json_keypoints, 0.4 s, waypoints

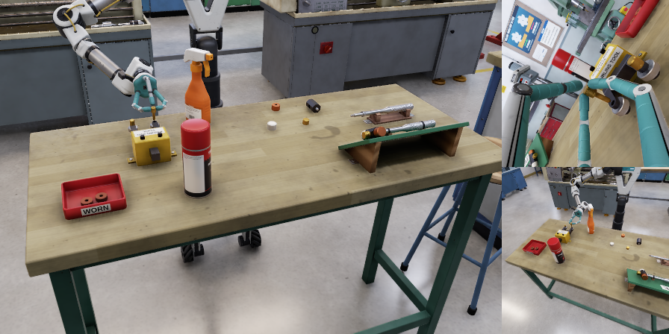R 651 -341 1095, 100 0 -4, -4 0 -100, 12, tips 0 -11 198, 11 5 199, -13 5 199. Base. Camera 1988 -496 1714, -79 29 -54, 32 95 3
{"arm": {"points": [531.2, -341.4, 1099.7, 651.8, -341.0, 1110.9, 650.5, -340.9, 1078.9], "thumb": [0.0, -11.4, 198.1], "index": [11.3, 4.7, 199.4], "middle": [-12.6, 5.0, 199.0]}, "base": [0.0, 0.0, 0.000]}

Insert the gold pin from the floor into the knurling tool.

{"arm": {"points": [532.1, -341.9, 1094.6, 652.4, -341.4, 1099.8, 651.6, -341.3, 1079.8], "thumb": [0.0, -12.1, 198.2], "index": [6.2, 3.8, 197.8], "middle": [-7.7, 4.1, 197.6]}, "base": [0.1, 0.1, 0.000]}
